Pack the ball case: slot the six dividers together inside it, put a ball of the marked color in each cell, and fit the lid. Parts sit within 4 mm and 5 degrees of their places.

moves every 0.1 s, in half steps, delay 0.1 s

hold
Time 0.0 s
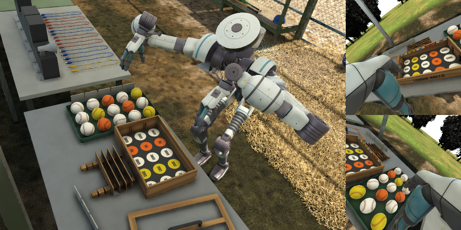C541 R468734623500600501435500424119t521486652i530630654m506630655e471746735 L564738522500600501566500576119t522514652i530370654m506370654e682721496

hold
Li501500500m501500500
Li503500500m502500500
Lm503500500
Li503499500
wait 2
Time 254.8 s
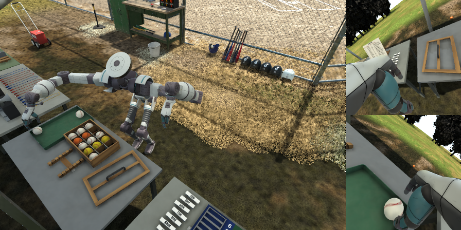C542 R189809569500600500457500410050t521509653i521606655m509555593e216773706 L484752515500600500523500597049t521490653i521394655m509446593e546768610

R501518499
R503538497501500499500
R502548496
R502546496
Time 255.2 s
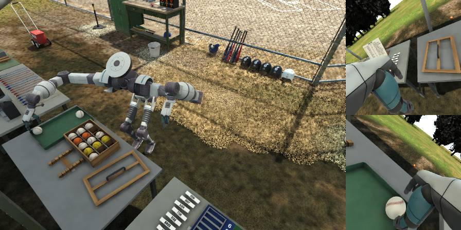C542 R190816568500600500457501410050t521509653i521606655m509555593e216774706 L484752515500600500523500597049t521490653i521394655m509446593e546768610

R501540499
R501532501
R501518501
R500506500
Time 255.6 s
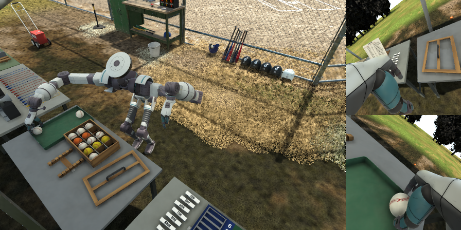C542 R190823568500600500457501410050t521509653i521606655m509555593e216775706 L484752515500600500523500597049t521490653i521394655m509446593e546768610

hold
Rt500501500i500498500
Rt500505500i500495500
hold
Ri500495500
Rt501500500i500499500
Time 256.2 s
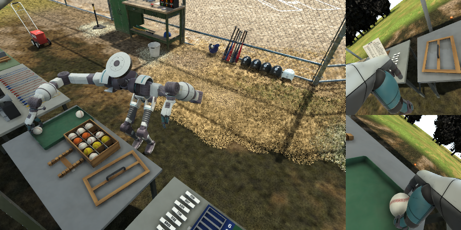C542 R190823568500600500457501410045t521513653i521602655m509555593e216775706 L484752515500600500523500597049t521490653i521394655m509446593e546768610

Rt501504500i501495500m500500498
Rt500509500i501491500m500499496
Rt500512499i502488499
Ri501489499m500500496
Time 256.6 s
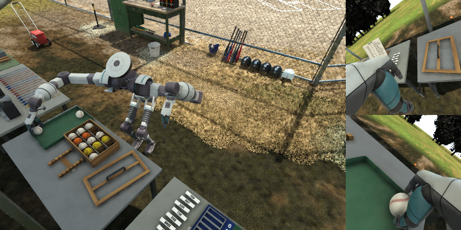C542 R190823568500600500457501410043t521513654i521600655m509554590e216775706 L484752515500600500523500597049t521490653i521394655m509446593e546768610

Rt500513499i501488499m500500496
Rt501513499i501488499m500500496
Rm500500496
hold
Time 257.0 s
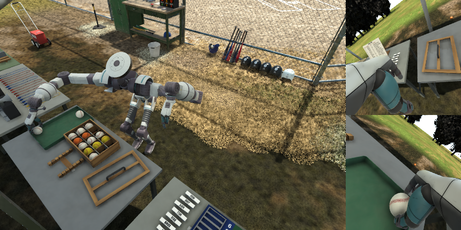C542 R190823568500600500457501410043t521514653i521600655m509554586e216775706 L484752515500600500523500597049t521490653i521394655m509446593e546768610

R500494500m500500496
R500470500e499488499
R501442499m500500496
R507412496
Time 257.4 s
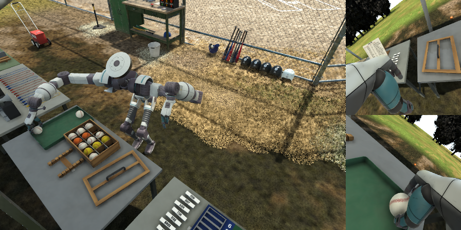C542 R190819568500600500457501410043t521514653i521600655m509554581e216773706 L483752515500600500523500597049t521490653i521394655m509446593e546768610

R519402494
R545414483m500501499
R572440472
R592468464
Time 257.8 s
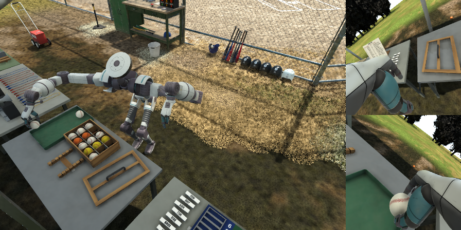C542 R197800566500600500457500410043t521514653i521600655m509555579e215771701 L484752516500600500523500597049t521490653i521394655m509446593e546768610

R601490462
R604500459e496496457
R602500460
R604498462
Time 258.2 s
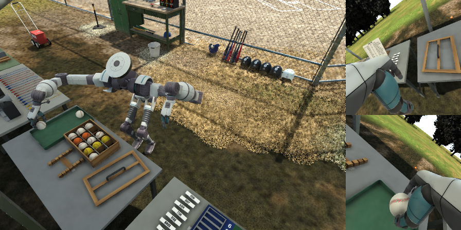C542 R218798558500600500457500410043t521514653i521600655m509555579e214771692 L484752515500600500523500597049t521490653i521394655m509446593e546769610

R605500461
R602500460
R602500460
R604500462e507494428
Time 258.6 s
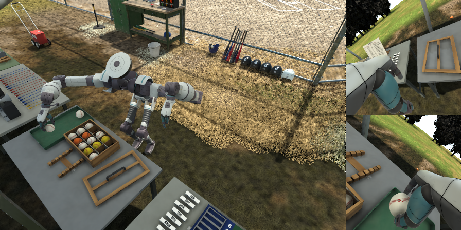C542 R241798550500600500457500410043t521514653i521600655m509555579e214772678 L484752515500600500523500597049t521490653i521394655m509446593e546769609

R604498462
R604498462
R602502460
R602500460
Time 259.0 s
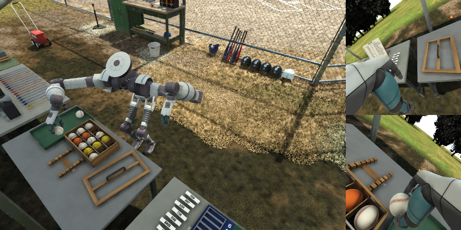C542 R263798541500600500457500410043t521514653i521600655m509555579e217771660 L484752516500600500523500597049t521490653i521394655m509446593e546768610

R602498460e523494413
R604498462e529490411
R604498462e534492409
R604498462e538492411
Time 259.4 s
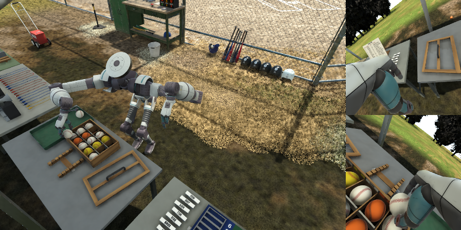C542 R286798533500600500457500410043t521514653i521600655m509555579e224770641 L484752515500600500523500597049t521490653i521394655m509446593e546768610

R602502460
R602500460
R604500462
R604498462
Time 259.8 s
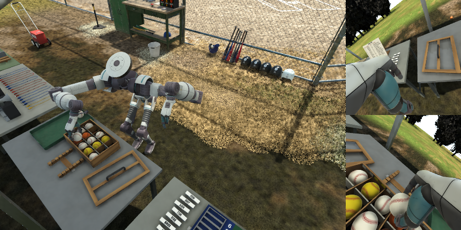C542 R308798525500600500457500410043t521514653i521600655m509555579e235769621 L484752515500600500523500597049t521490653i521394655m509446593e546768610

R602498463
R602498463
R601500462
R601500462
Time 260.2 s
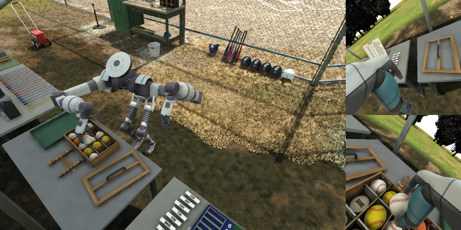C542 R330798517500600500457500410043t521514653i521600655m509555579e249767603 L484752515500600500523500597049t521490653i521394655m509446593e546768610

R598504464
R582516471
R560530477
R536546486
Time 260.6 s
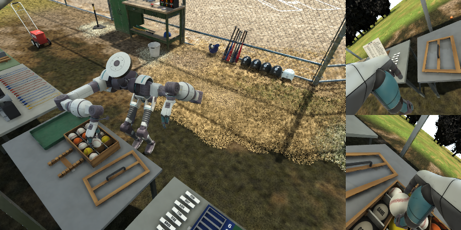C542 R350801510499600501457500410043t521514653i521600655m509555579e263767591 L484752515500600500523500597049t521490653i521394655m509446593e546768610

R519556494
R507558499
R503548500
R500528500
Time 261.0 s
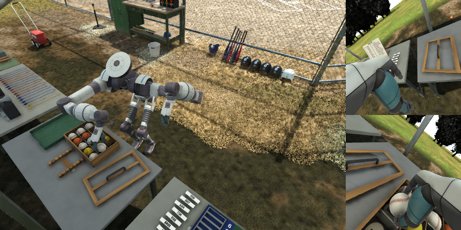C542 R354812508500600500457500410043t521514653i521600655m509555579e265774590 L483752515500600500523500597049t521490653i521394655m509446593e546768610

hold
R499498501
hold
hold
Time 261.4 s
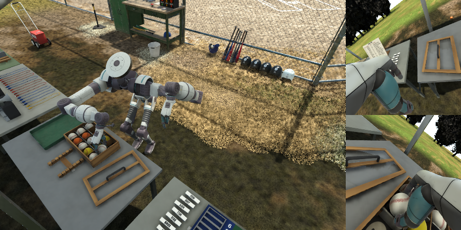C542 R354814508500600500457500410043t521514653i521600655m509555579e265774590 L484752515500600500523500597049t521490653i521394655m509446593e546768610

hold
Rt500506500i501494500 L462508518500510500500
R499498499t499500500i500499500 L425516536500520500500
R497496500t500499500i500501500 L406520546500526500500
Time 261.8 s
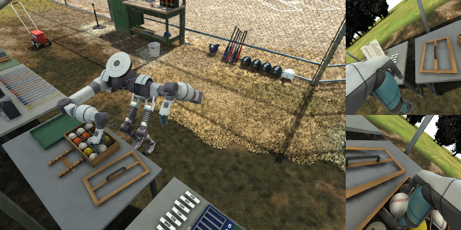C542 R354814508500600500457500410044t521513653i522600655m509555579e265774590 L476754519500600500530500596049t521490653i521394655m509446593e546768610

R497492500 L403522548500528500500
R500468500t500498500i500503500m500500502 L402524550501528501500
R503438500t500496500i500506500m500499507 L402524550501528501500
R503410500t500497500i500505500m500500507 L400522548501528501500
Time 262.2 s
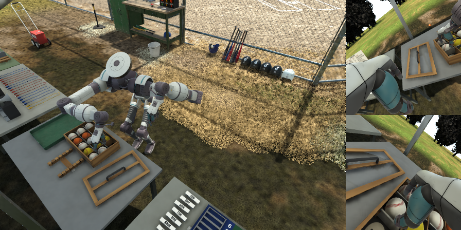C542 R353807508500600500457500410047t521512653i521603655m509555581e265770590 L455759530501600500549500587049t521490653i521394655m509446593e545767608

R500398500m500500507 L399522550501528501500
R500392500m500500507 L399522550501528501500
R500392500m500499506e510424502 L399522550501530501500
R500392500m499500505e507408510 L400522548501530501500
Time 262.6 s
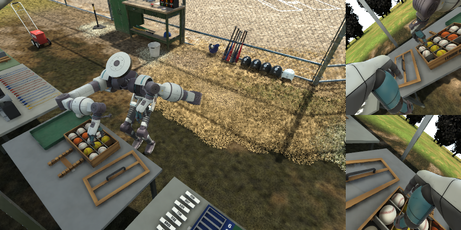C542 R354785508500600500457500410050t521510653i521606655m509554591e267756590 L433764540501600500566499575049t521490653i521394655m509446593e542765600

R500390500e503444506 L400522548500528503500e475482452
R496392504m500500501e508404520 L399522550500528503500e468480451
R487400509e500396533 L397524548501528501500e466476442
R463408528e479434539 L399522550501528501500
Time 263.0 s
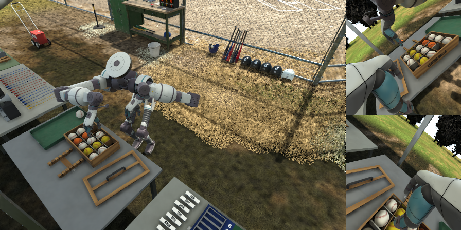C542 R352762509499600500457500410050t521510653i521606655m509554593e268736594 L412769551501600500580500560049t521490653i521394655m509446593e535760588

R441436546e454474545 L397522551501528501500
R424466556e433494557 L396522549501530501500
R417488563e428506561 L396522549501530501500
R414498566501502499500e424514568 L399522550501528501500
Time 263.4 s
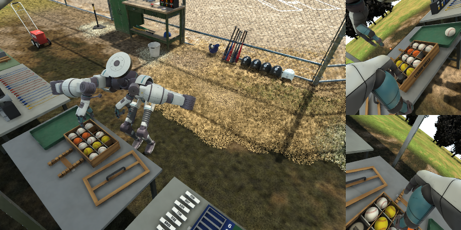C542 R337752521499600500457499410050t521510653i521606655m509554593e256734605 L390773562501600500591499541049t521490653i521394655m509446593e523755572

R415500567 L400524548501528501500
R417500566 L400522548500528503500
R417502566 L402522550500528503500
R415500567 L402522550501528501500e397488429
